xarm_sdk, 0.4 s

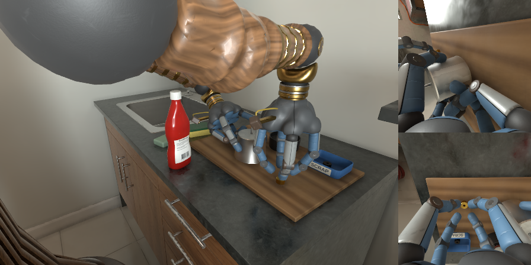R 590 -390 57, 0 0 -100, 76 65 0, 31, tips 0 -26 179, 25 0 179, 0 25 179, -25 0 178. L 640 -216 21, -7 -78 -62, -67 50 -55, 13, tips 0 -37 114, 71 2 179, -2 -70 179, 22 0 130. Base. Camera 140 -651 365, 55 73 -40, 80 -61 -2
right.set_servo_cartesian([589.9, -390.1, 57.0, -179.9, 0.0, 130.3])
right.set_gripper_position(136)
right.move_thumb(0.0, -25.7, 179.2)
right.move_index(24.5, -0.3, 178.7)
right.move_middle(0.4, 25.2, 178.5)
right.move_ring(-25.1, -0.3, 178.4)
left.set_servo_cartesian([639.9, -216.3, 20.7, -138.3, -33.6, -153.1])
left.set_gripper_position(58)
left.move_thumb(0.0, -37.1, 113.7)
left.move_index(71.2, 2.1, 178.8)
left.move_middle(-2.1, -70.0, 178.7)
left.move_ring(22.2, 0.0, 129.9)
base.move(0.0, 0.0, 0.0)

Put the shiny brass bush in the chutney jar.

right.set_servo_cartesian([590.4, -390.8, 42.8, -179.9, -0.1, 130.3])
right.set_gripper_position(184)
right.move_thumb(0.0, -30.7, 178.2)
right.move_index(30.5, -0.3, 178.7)
right.move_middle(0.3, 31.2, 178.5)
right.move_ring(-31.1, -0.3, 178.4)
left.set_servo_cartesian([639.6, -216.0, 19.1, -138.7, -33.5, -152.8])
left.set_gripper_position(2)
left.move_thumb(0.0, -33.9, 122.3)
left.move_index(51.5, -8.9, 176.1)
left.move_middle(8.0, -50.9, 176.0)
left.move_ring(26.6, 0.5, 118.1)
base.move(-0.1, 0.0, 0.0)
